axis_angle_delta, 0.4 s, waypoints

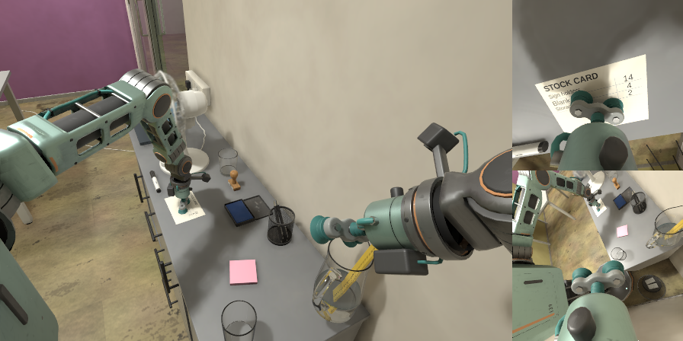R 486 -40 1277, -22 67 -71, 89 -15 -42, 40. L 432 599 798, -1 0 -100, -47 -88 1, 0. Camera 282 -209 1541, 39 71 -59, 89 -46 3

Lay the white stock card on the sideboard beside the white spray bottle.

right position: 0.0 0.0 0.0
left position: 0.0 -0.6 2.1; rotation: 0.48 -0.88 0.00 2.1
